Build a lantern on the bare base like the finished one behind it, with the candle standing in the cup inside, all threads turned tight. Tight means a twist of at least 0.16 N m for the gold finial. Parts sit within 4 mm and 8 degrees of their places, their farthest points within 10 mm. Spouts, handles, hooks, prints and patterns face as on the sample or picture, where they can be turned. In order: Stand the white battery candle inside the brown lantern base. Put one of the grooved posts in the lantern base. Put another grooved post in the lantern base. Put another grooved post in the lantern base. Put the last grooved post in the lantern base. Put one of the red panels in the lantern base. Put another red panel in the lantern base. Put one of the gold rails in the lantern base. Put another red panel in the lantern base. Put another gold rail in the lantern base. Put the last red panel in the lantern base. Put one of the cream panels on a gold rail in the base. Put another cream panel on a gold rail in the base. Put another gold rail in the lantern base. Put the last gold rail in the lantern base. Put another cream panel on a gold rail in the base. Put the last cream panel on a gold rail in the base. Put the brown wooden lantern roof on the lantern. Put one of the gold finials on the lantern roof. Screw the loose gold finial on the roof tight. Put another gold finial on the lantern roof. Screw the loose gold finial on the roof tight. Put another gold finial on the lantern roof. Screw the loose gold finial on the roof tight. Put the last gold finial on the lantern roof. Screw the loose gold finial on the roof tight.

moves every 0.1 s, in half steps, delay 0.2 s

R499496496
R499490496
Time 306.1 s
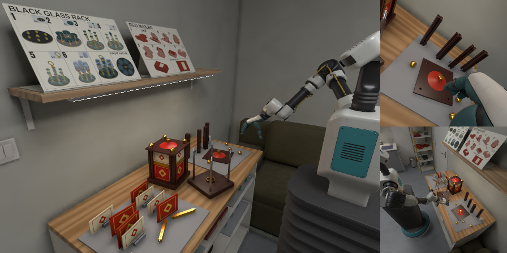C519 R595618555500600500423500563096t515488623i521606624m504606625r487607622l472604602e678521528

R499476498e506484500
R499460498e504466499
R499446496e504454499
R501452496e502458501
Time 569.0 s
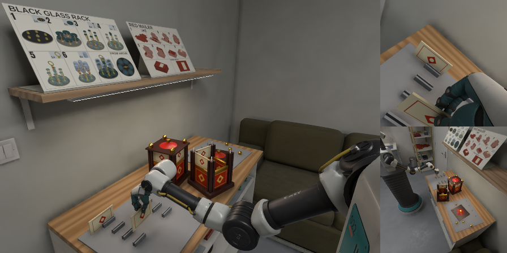C519 R458644427500600500411500546000t515541624i524554625m506555625r490540559l479540554e543611370

R577428564r499501499l500501498
R580430566
R578432566500502500500
R578434568500504500500r500501499
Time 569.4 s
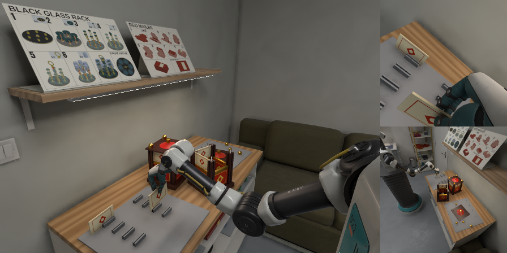C519 R473630440500600500411500546000t515541624i523555626m506555625r490541557l478541552e553610383

R578434566501508502500
R580436566501512502500
R582438567501514502500
R583440569501516502500
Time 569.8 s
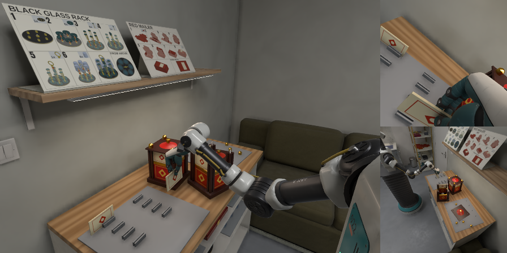C519 R489618454499600500413499550000t515541624i523555626m506555625r490542556l478542551e565604396

R583442571502516501500
R583446569502516501500
R585448570502516501500
R586452572501516502500
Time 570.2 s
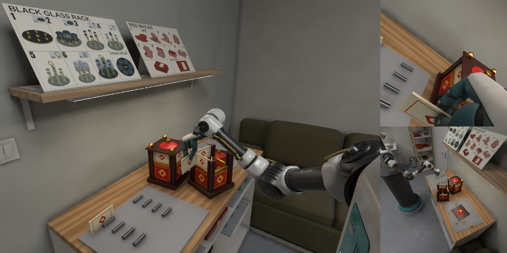C519 R505607468498600501419498559000t515541624i523555626m506555625r490542556l478542551e579596406

R588458574502516501500
R588464574502516501500
R590480573502516501500
R588500574502514501500
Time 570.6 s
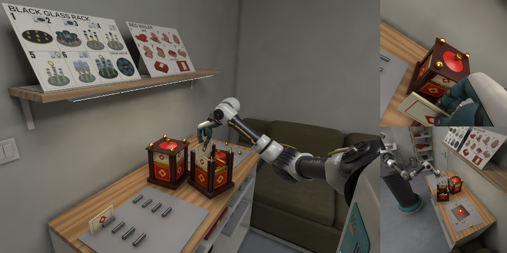C519 R523599483497600502426496567000t515541624i523555626m506555625r490542556l478542551e592585413

R577526564502514501500
R556550545502514501500
R533556524502512501500
R515544510
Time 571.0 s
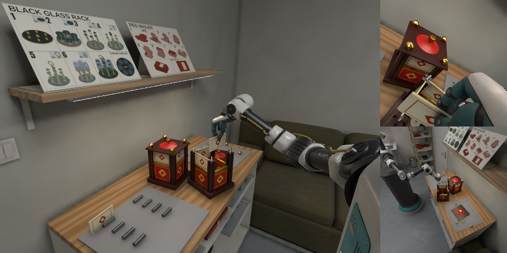C519 R539601497496600504433495574000t515541624i523555626m506555625r490542556l478542551e601580414

R504524501502504499500
R501510496
hold
R501496496
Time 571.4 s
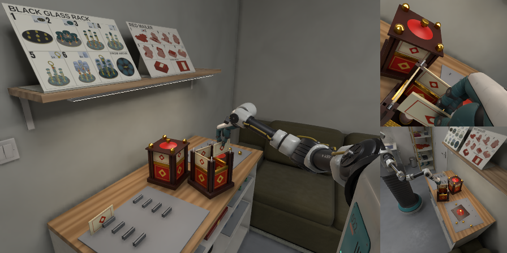C519 R542609500496600505437494577000t515541624i523555626m506555625r490542556l478542551e603582414

Rt502516494i498490496m500491496
hold
R498502494501502502500
R498508492499504502500
